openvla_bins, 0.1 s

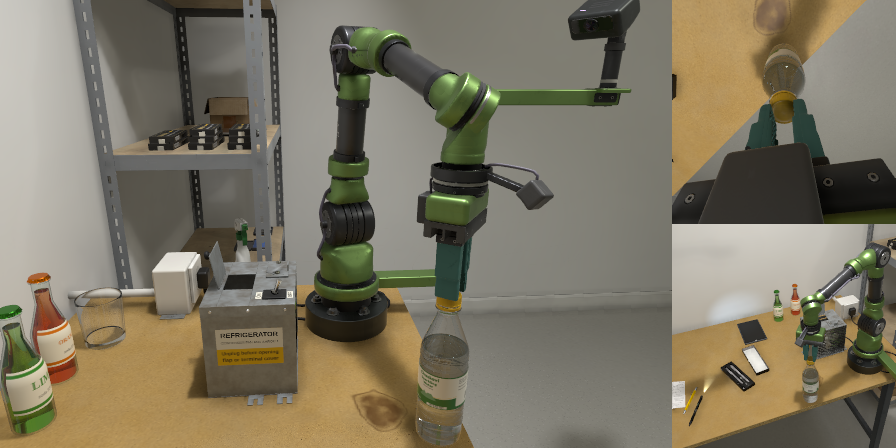R 146 77 557, 0 96 29, 53 -25 81, 20. Camera 467, 0 -95 -30

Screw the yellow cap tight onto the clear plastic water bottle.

128 123 125 127 128 127 55
